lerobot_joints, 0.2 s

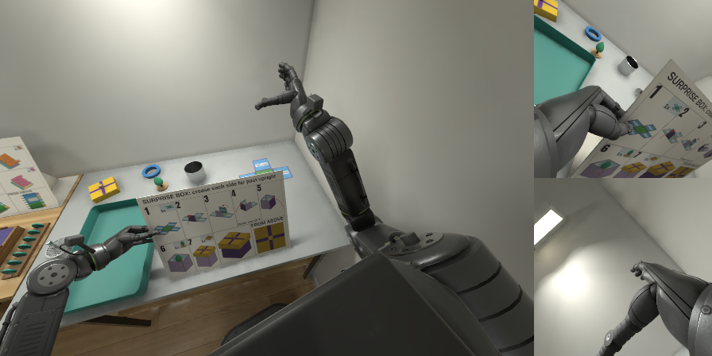R joints 18 29 2 139 12 -51 102, 519 -223 499, 74 66 8, 62 -73 27, 81, tips 12 -31 89, 18 110 90, 3 111 91, -11 111 88, -26 104 71. L joints 3 36 -7 105 84 -58 50, 474 162 168, -11 -96 -25, -89 -2 45, 0, tips 12 -31 105, 17 -42 105, 3 -44 104, -10 -43 103, -23 -45 92. Torso joints 779. Base. Head -26 49. Camera 123 -34 666, 59 -29 -75, -44 -90 0
{"right_j1.pos": 17.8, "right_j2.pos": 28.8, "right_j3.pos": 2.4, "right_j4.pos": 138.9, "right_j5.pos": 11.8, "right_j6.pos": -51.0, "right_j7.pos": 102.4, "right_grip.pos": 100, "right_thumb_x.pos": 12.3, "right_thumb_y.pos": -31.0, "right_thumb_z.pos": 89.2, "right_index_x.pos": 17.8, "right_index_y.pos": 109.8, "right_index_z.pos": 89.5, "right_middle_x.pos": 3.2, "right_middle_y.pos": 110.6, "right_middle_z.pos": 90.9, "right_ring_x.pos": -10.7, "right_ring_y.pos": 111.0, "right_ring_z.pos": 88.1, "right_little_x.pos": -25.7, "right_little_y.pos": 104.4, "right_little_z.pos": 70.8, "left_j1.pos": 3.4, "left_j2.pos": 36.5, "left_j3.pos": -7.0, "left_j4.pos": 105.1, "left_j5.pos": 84.0, "left_j6.pos": -58.3, "left_j7.pos": 49.9, "left_grip.pos": 0, "left_thumb_x.pos": 12.3, "left_thumb_y.pos": -30.9, "left_thumb_z.pos": 104.6, "left_index_x.pos": 16.9, "left_index_y.pos": -42.4, "left_index_z.pos": 105.5, "left_middle_x.pos": 3.5, "left_middle_y.pos": -43.6, "left_middle_z.pos": 104.1, "left_ring_x.pos": -10.4, "left_ring_y.pos": -42.6, "left_ring_z.pos": 102.6, "left_little_x.pos": -22.6, "left_little_y.pos": -45.2, "left_little_z.pos": 91.5, "t1.pos": 778.6, "forward.pos": 0.0, "left.pos": 0.0, "turn_left.pos": 0.0, "pan.pos": -25.8, "tilt.pos": 48.6}

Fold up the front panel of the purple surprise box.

{"right_j1.pos": 17.8, "right_j2.pos": 28.8, "right_j3.pos": 2.4, "right_j4.pos": 138.9, "right_j5.pos": 11.8, "right_j6.pos": -51.0, "right_j7.pos": 102.4, "right_grip.pos": 100, "right_thumb_x.pos": 11.7, "right_thumb_y.pos": -30.8, "right_thumb_z.pos": 89.4, "right_index_x.pos": 17.7, "right_index_y.pos": 110.6, "right_index_z.pos": 89.8, "right_middle_x.pos": 3.2, "right_middle_y.pos": 110.7, "right_middle_z.pos": 90.9, "right_ring_x.pos": -10.6, "right_ring_y.pos": 110.5, "right_ring_z.pos": 88.2, "right_little_x.pos": -25.9, "right_little_y.pos": 104.8, "right_little_z.pos": 69.9, "left_j1.pos": 3.6, "left_j2.pos": 37.5, "left_j3.pos": -5.6, "left_j4.pos": 103.1, "left_j5.pos": 86.4, "left_j6.pos": -59.4, "left_j7.pos": 47.7, "left_grip.pos": 0, "left_thumb_x.pos": 14.3, "left_thumb_y.pos": -44.9, "left_thumb_z.pos": 99.6, "left_index_x.pos": 16.8, "left_index_y.pos": -38.0, "left_index_z.pos": 103.1, "left_middle_x.pos": 3.5, "left_middle_y.pos": -43.5, "left_middle_z.pos": 104.5, "left_ring_x.pos": -9.8, "left_ring_y.pos": -39.7, "left_ring_z.pos": 101.1, "left_little_x.pos": -22.4, "left_little_y.pos": -44.9, "left_little_z.pos": 91.5, "t1.pos": 778.6, "forward.pos": 0.0, "left.pos": -0.1, "turn_left.pos": 0.0, "pan.pos": -25.7, "tilt.pos": 48.6}
